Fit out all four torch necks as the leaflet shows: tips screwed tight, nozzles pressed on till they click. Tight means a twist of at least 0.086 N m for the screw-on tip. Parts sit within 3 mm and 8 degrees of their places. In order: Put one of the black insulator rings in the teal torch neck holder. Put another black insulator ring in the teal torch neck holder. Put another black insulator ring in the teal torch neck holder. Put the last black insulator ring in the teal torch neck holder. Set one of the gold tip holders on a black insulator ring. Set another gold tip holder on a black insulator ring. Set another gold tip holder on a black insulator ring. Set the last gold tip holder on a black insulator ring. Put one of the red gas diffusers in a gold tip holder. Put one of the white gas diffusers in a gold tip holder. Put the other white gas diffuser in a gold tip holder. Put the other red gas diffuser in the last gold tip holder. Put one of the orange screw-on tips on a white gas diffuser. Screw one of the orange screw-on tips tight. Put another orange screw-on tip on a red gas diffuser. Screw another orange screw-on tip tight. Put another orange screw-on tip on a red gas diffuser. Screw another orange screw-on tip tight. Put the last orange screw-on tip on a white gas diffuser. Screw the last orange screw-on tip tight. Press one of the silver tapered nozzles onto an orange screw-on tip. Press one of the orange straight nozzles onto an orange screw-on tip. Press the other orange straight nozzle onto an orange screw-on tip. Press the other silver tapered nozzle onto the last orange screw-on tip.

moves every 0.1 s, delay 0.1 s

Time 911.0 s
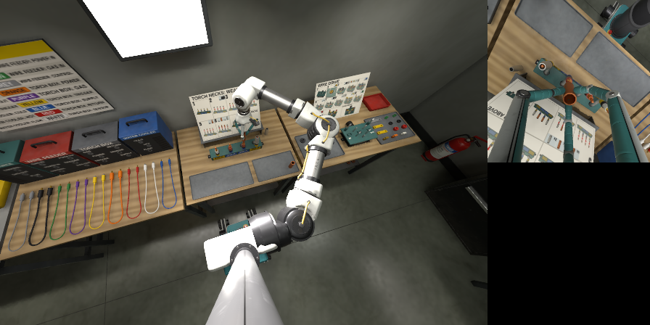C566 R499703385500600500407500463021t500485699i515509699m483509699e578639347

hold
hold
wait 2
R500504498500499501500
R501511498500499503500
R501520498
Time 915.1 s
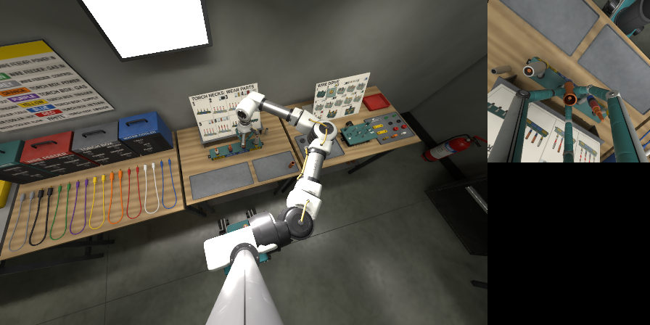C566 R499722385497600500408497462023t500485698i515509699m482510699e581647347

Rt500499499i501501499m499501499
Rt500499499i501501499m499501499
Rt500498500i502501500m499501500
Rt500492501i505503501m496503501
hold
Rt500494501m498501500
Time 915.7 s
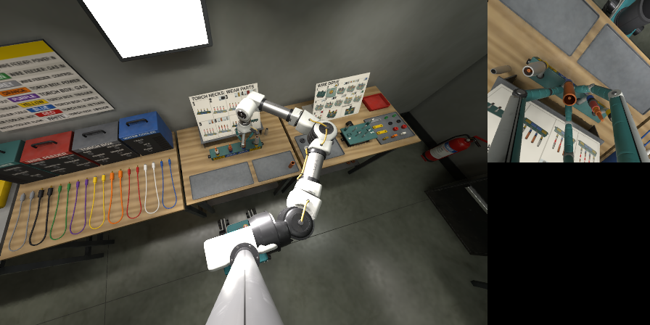C566 R499722386497600500408497462037t500476699i521513699m477513699e581647347

Ri502501500
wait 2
R500493499t500498500i502500500m499501500
R500485498
R502473498500499500500
R507466496
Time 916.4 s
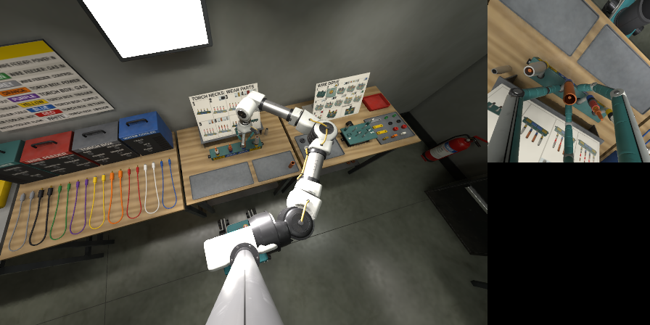C566 R499720385497600500408497462041t500473699i524513699m477513699e581646347

R518462493500497499500
R531464489500496499500
R545474484500495499500
R555487481500494500500
R561502479500493499500
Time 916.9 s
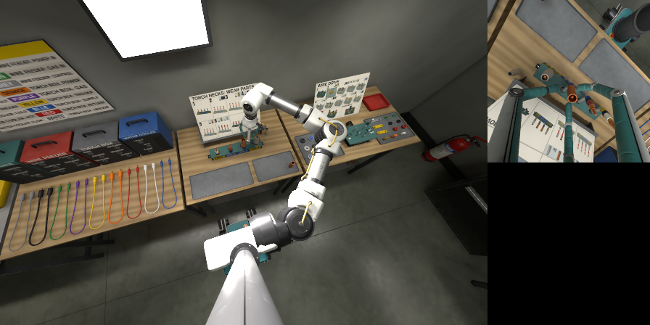C566 R510707382498600500410498457041t500473699i524513699m477513699e593642340

R561511480500493499500
R560518480500493499500
R558522480500492499500
R557526480500492499500
R556529481500492499500
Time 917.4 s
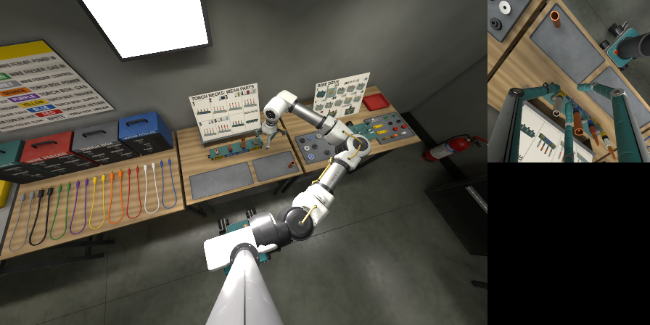C566 R535713374498600500415498448041t500473699i524513699m477513699e613648324

R556530481500492499500
R555532481500492499500
R554533481500493499500
R553534482500493499500
R551534483500494499500
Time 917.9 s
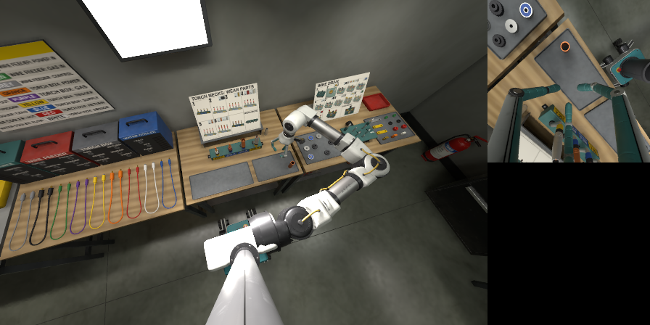C566 R559727367499600500421499439041t500473699i524513699m477513699e626652305

R548533484500495499500
R541531486500496499500
R533526488500497499500
R523520491
R515514494
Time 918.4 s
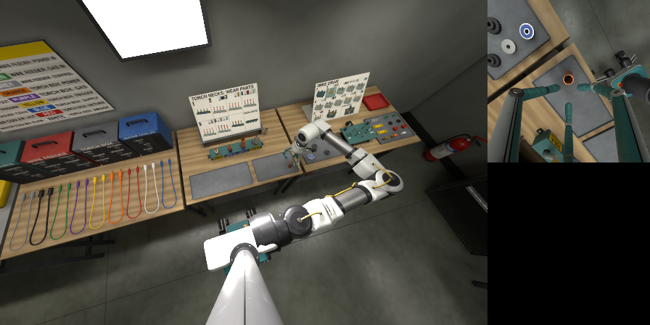C566 R577741361500600500425500433041t500473699i524513699m477513699e632654291

R508507496501499500500
hold
hold
hold
hold
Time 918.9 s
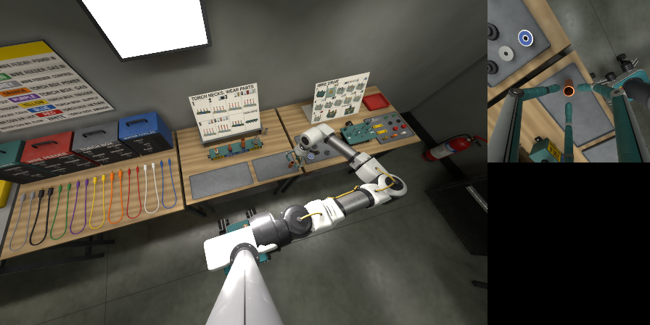C566 R580743360500600501426500433041t500473699i524513699m477513699e632654289

hold
hold
R498498499
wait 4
R499499499
hold
hold
R499505499
R498512499499500499500
